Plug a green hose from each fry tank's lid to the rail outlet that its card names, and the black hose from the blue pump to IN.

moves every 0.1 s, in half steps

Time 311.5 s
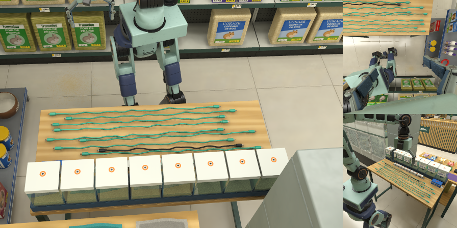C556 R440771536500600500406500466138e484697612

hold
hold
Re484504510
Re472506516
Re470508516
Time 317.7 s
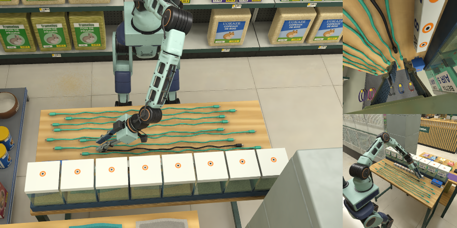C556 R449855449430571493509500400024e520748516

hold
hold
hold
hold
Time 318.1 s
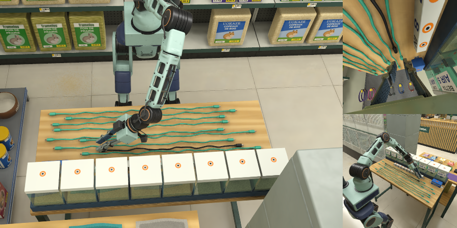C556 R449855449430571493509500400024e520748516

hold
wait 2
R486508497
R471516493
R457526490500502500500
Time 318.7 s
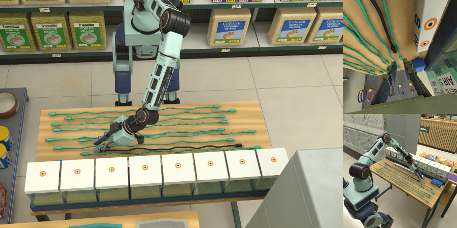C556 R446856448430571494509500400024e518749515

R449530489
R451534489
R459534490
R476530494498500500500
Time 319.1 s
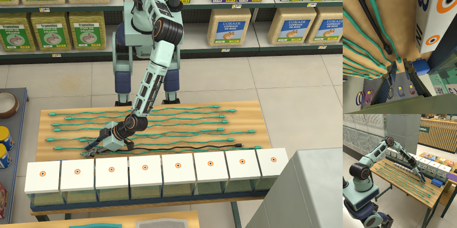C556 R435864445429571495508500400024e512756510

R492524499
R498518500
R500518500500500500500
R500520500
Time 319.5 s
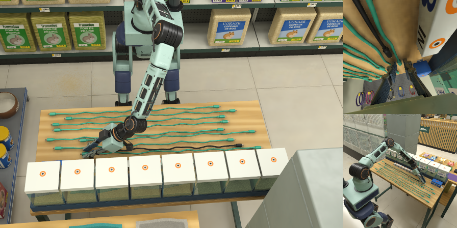C556 R435866445429570494508500400024e511759509

hold
hold
R502512500
R504506502500500498490
R504506502500500498490
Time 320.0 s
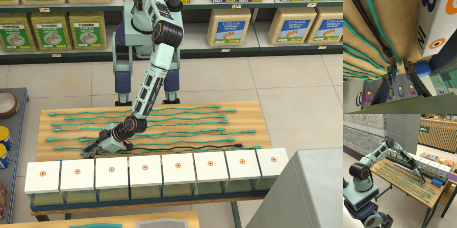C556 R435866445429570494508500400024e512759509

R504506502500500498490
R502504500500500498491
R502504500500500498493
R502504500500500498493
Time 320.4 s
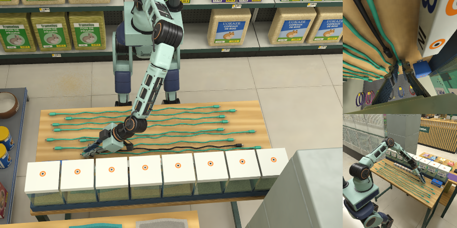C556 R435866445429570494508500400013e512758509

R502504500500500498493
hold
hold
hold
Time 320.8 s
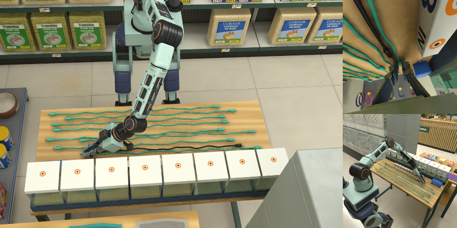C556 R435866445429571494508500400012e511758509

R502484500
R504462500e505472511
R506430501496504496500
R512416501493508493500
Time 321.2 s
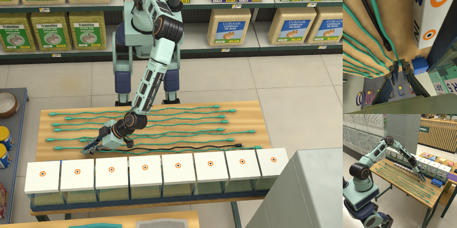C556 R436858445430572494507499400012e512752512

R522428500489514487500
R530454501486520481500
R532470499482522476500
R534472499480522476500
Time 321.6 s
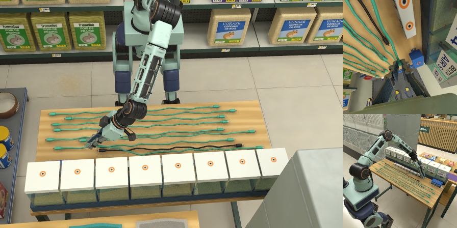C556 R442846446440579494493488401012e508740517

R536470497480522476500
R534470499482522476500
R534472499482520476500
R536470499480520476500
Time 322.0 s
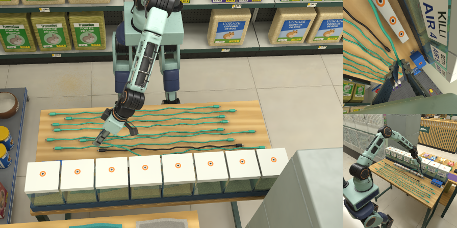C556 R448841445451587491477477405012e504730523

R536470499480522476500
R534470499480522476500
R534470499482522476500
R534470499480522476500
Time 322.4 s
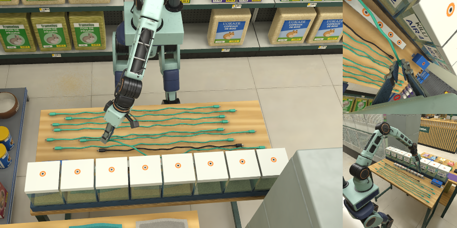C556 R457834445467593483455469416012e500722529

R534470499480522476500
R534470499480520476500
R534470499482520476500
R534470499482522476500
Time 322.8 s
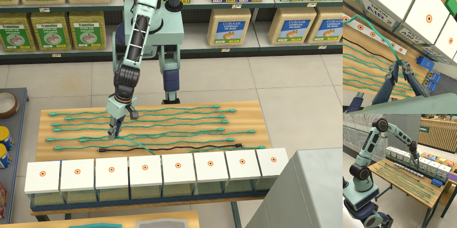C556 R465827445480594473437467430012e497715536

R534470499482522476500
R534470499480520476500
R534470499480520476500
R532470499482520476500
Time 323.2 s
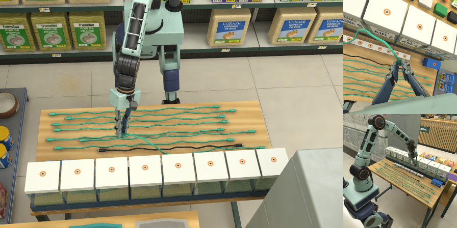C556 R472821445491592462421470446012e495709544

R532470499482520476500
R534470499480522476500
R534470499480522476500
R534470499480520476500
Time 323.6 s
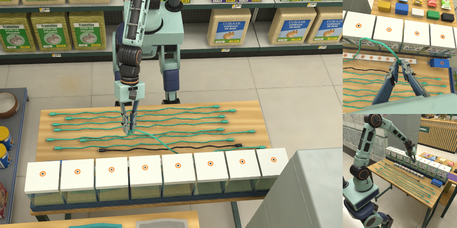C556 R480814445500586449409478464012e492705552

R532470499482520476500
R534468499482522476500
R535468493480522476500
R534472483480520478500
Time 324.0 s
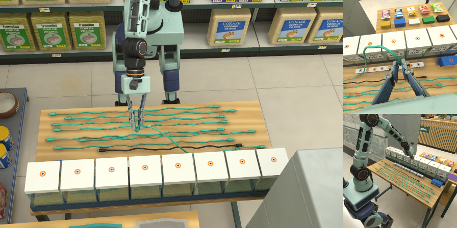C556 R487807444505577437402491481012e490702559

R531478453486516483500
R528486420489510487500
R522498398
R514502395496502498500
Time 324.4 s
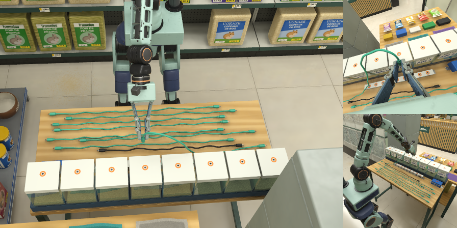C556 R492804429507571430400500490012e490706551

R513502409
R509504431
R504508460
R502512482
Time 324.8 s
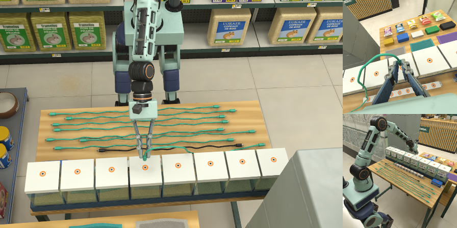C556 R494806414507571430400500491012e495713539

R498508496
R498504500
hold
R500502500
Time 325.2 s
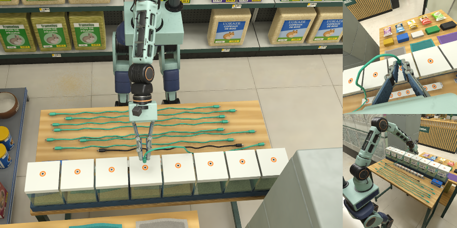C556 R494807413507571429400500490012e494714538

hold
hold
R502516502
R502534502
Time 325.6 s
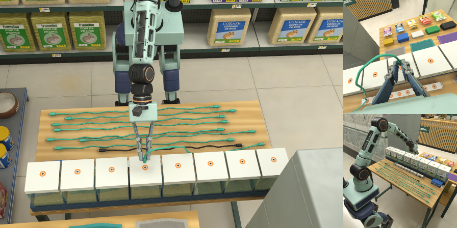C556 R494808413507571430400500490012e494714538

R502542500
R502538500
R502528502
R500520502
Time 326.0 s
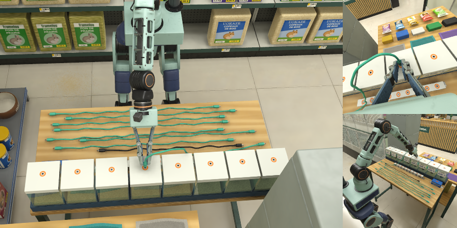C556 R495816413506571429400500491012e491717535

R500522502504500498500
R500530502506500499500
R500542502508500501500
R500554504510500501500
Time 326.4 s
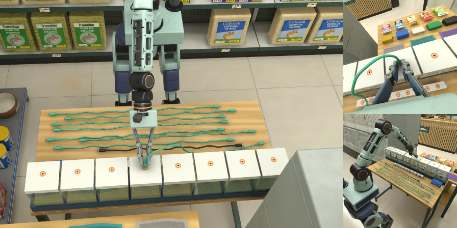C556 R495817413507570429400500491012e490718533

R500560504512500501500
R500566504514500499500
hold
R499554506
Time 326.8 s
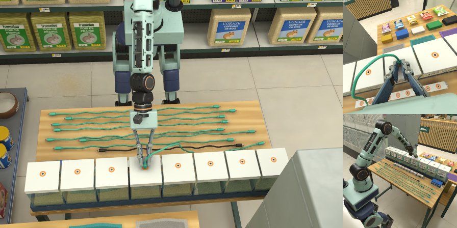C556 R495819413506570429400500491012e489719532

R499538506512498501500
R500518504508498501500
R500508504504500498500
R500498502500500498500
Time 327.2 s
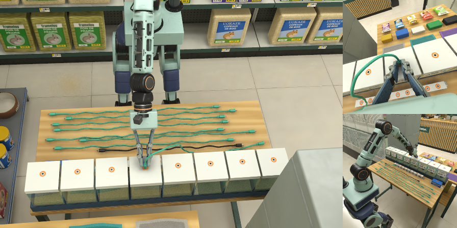C556 R495819413506571430400500491012e490718533

R500496502
hold
R500496502500500500500
hold
hold
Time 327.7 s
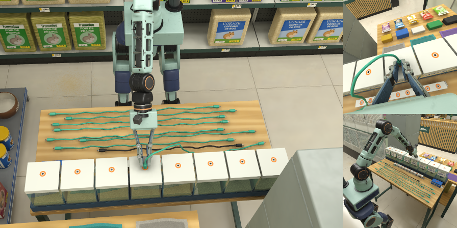C556 R495819413507571430400500491012e489718533

R500496502500500500512
hold
hold
hold
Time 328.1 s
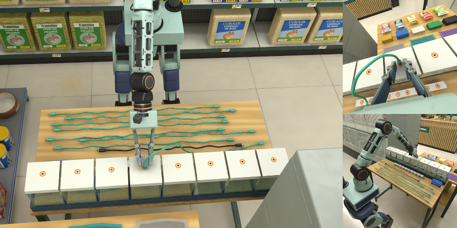C556 R495818413507571430400500491024e489717534

R500500504
R498498520
R496492542502502498500
R491488571504504496500
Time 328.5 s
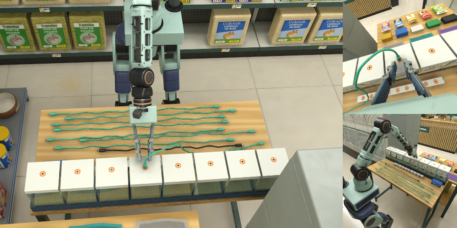C556 R494817419507571430400501492024e488715537

R491484594504504496500
R488482607504504496500
R490482608506504497500
R498486608511506495500
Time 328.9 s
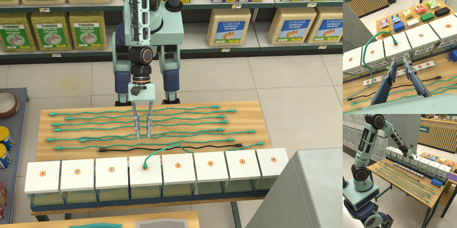C556 R492813443506573432400504495024e484705553

R508490603513508493500
R519498570515510491500
R528506539515510489500
R534510521515510489500
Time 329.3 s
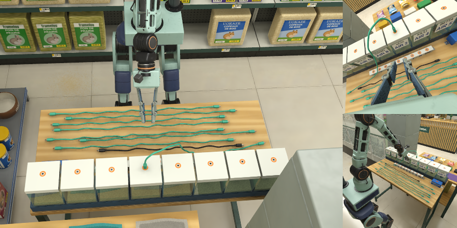C556 R497813456507579439401511503024e492700564

R536510522517512490500
R550510519521514486500
R565516518526518484500
R569520517526522484500
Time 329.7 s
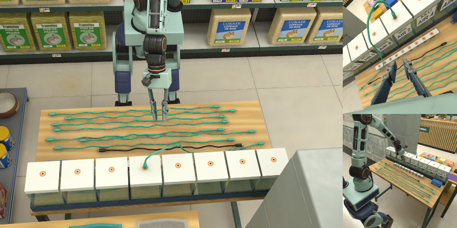C556 R509816460509587452403520517024e501701564

R573520517526522482500
R573520519528520481500
R573518519528520481500
R573518519526522480500
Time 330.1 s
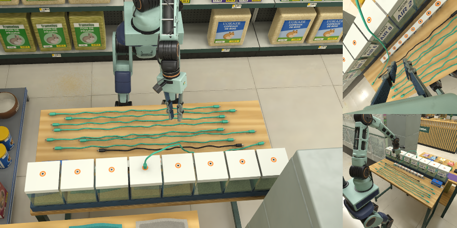C556 R523819464514593467410526535024e509704559

R573518519526520480500
R573518519528520481500
R571518517526520482500
R571518517526520480500
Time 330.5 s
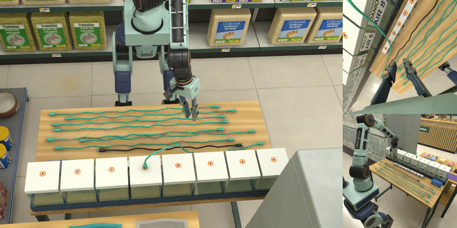C556 R540824468524596485422529556024e514708553

R571518517526520480500
R571520513526520480500
R575526509526522480500
R578530503526522480500
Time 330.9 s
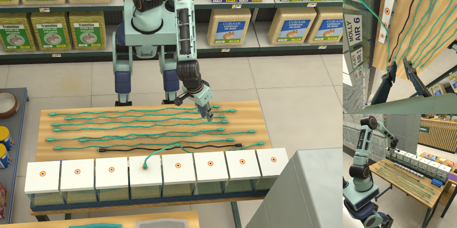C556 R556829470537593499437526573024e519714545

R577534495526520482500
R579538489526520480500
R584544486526520480500
R582548480524522480500
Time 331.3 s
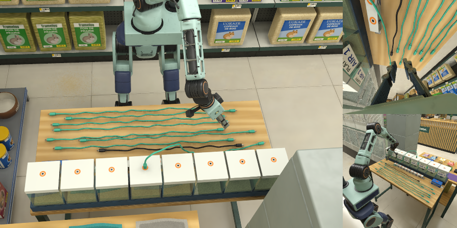C556 R572836468548587509450519585024e523726533

R587552474524522480500
R587554470526522480500
R583552470524520482500
R573546473520518484500
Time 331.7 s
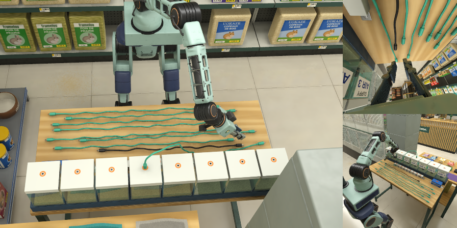C556 R591847463561577517466506594024e527745521

R558536477515516485500
R538524483511510491500
R521514490505506494500
R511506495
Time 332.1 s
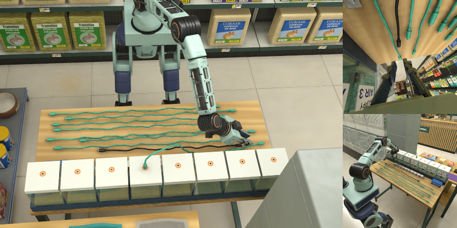C556 R600853459568571519473500596024e529756516

R504504498500502498500
hold
hold
R502500500
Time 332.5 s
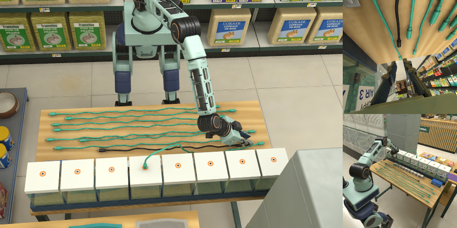C556 R600854459568571519474500596024e528757516

R514508503
R529518509
R545528514
R553534517
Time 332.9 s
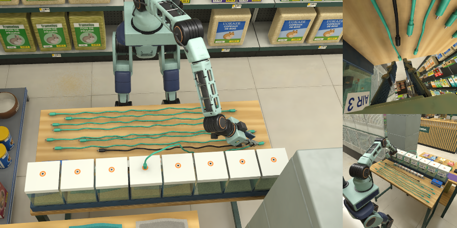C556 R608858461568571519473499596024e531760516

R549536515498502500500
R539536512
R522532504
R508526503
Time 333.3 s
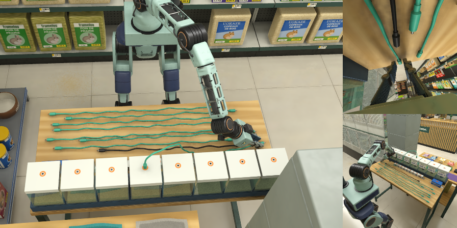C556 R615866463568571518474500597024e536767517

R500514500
hold
hold
R500502500500500500476
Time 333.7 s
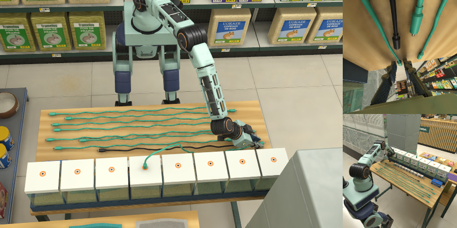C556 R615866463569570518474500597024e535768516

hold
R500502498
hold
hold
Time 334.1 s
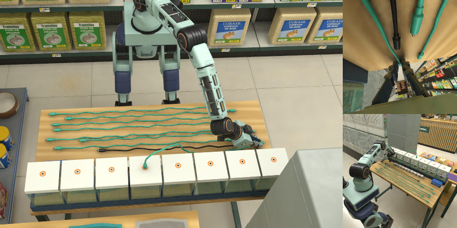C556 R615866463569570518474500597013e535768516

hold
hold
hold
R500480500
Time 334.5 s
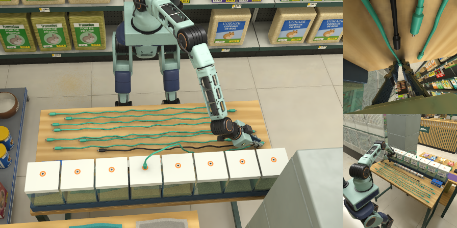C556 R615866463569571518474500597012e535768516

R500456500500500502500
R494428497495494506500
R484418496489486509500
R475424492483480512500
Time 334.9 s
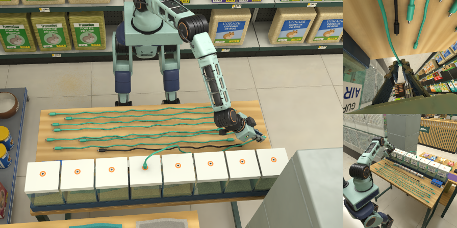C556 R612851462564575518469505595012e535758519

R469440491479476514500
R469448489478472516500
R469450489478472516500e512474521
R469450489476474516500
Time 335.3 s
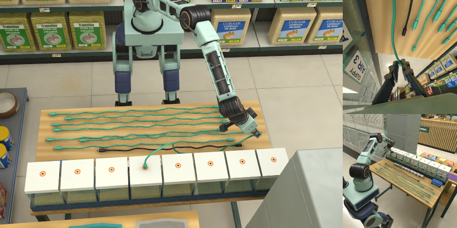C556 R605840460552584516449515585012e537750524

R469452491476474516500
R467450489476474518500
R467450487476474518500
R467450489478474516500
